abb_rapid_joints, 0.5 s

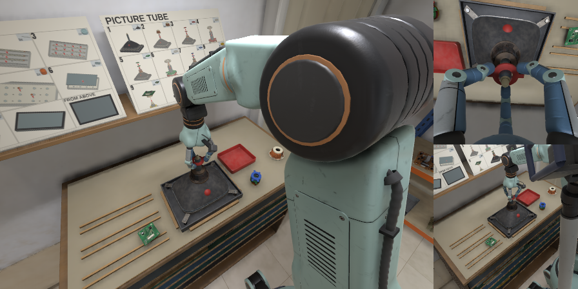R joints 1 8 100 1 62 -67, 438 -4 216, 0 1 -100, 41 91 1, 41, tips 0 -29 146, 25 14 146, -24 14 146. Torso joints 207. Base. Camera 47 165 662, 63 -40 -67, -54 -84 0
MoveAbsJ [0.8,7.7,99.9,0.6,62.0,-66.8], vmax, fine, tool0;
g_MoveTo 40.7;
Set_thumb [0.0,-28.5,146.5];
Set_index [24.8,13.9,146.5];
Set_middle [-24.4,14.0,146.2];
Set_torso [206.6];
Set_base [0.0,0.0,0.0];

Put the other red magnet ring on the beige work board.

MoveAbsJ [6.3,3.7,96.1,1.6,70.0,-72.5], vmax, fine, tool0;
g_MoveTo 26.2;
Set_thumb [0.0,-26.2,145.8];
Set_index [21.2,12.3,144.8];
Set_middle [-21.1,11.7,145.0];
Set_base [-0.1,0.0,0.0];
